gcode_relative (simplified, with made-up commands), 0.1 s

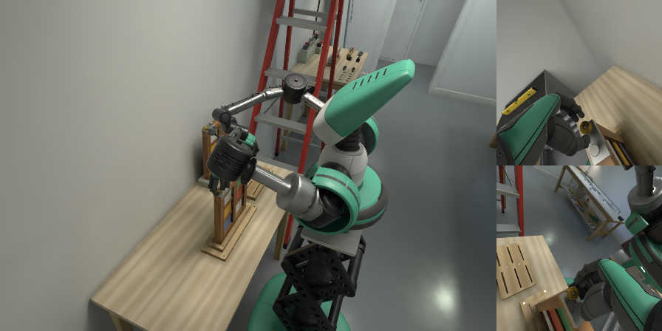R 404 -111 355, 1 0 -100, -84 -54 -1, 32, tips 15 23 125, 23 70 126, 7 71 126, -10 40 66, -22 39 59. L 398 123 353, 1 0 -100, -5 -100 0, 32, tips 15 -23 125, 23 -70 126, 6 -70 126, -10 -40 66, -22 -39 59. Base. Camera -33 886 1158, 30 -72 -62, -90 -43 5

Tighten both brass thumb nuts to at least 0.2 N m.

T1 G91 G1 X0.0 Y0.0 Z-3.9
T2 G91 G1 X0.6 Y0.0 Z-4.0
